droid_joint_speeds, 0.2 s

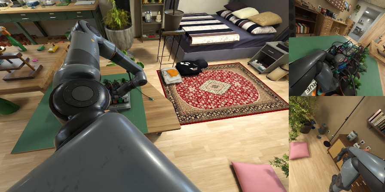R joints 134 94 -131 121 -90 106 -40, 390 -339 297, -1 0 -100, -20 -98 0, 28, tips 17 16 108, 27 77 109, 6 44 75, -13 40 67. L joints 74 80 -120 92 -96 95 68, 291 518 76, -11 85 -51, 95 24 20, 0, tips 15 -37 107, 25 -57 110, 6 -45 64, -14 -43 57. Torso joints 620. Base. Head 43 54. Camera 102 48 625, 43 40 -81, 68 -73 0

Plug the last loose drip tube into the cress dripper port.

[0.01, 0.05, -0.01, 0.02, -0.02, 0.01, -0.01, 0.71, 0.000, 0.000, 0.000, 0.000, 0.000, 0.000, 0.000, 0.000, 0.000, 0.000, 0.000, 0.000, 0.05, 0.07, 0.00, 0.09, -0.01, 0.05, 0.02, 1.00, 0.000, 0.000, 0.000, 0.000, 0.000, 0.000, 0.000, 0.000, 0.000, 0.000, 0.000, 0.000, 0.001, 0.000, 0.000, 0.00, 0.00, 0.00]
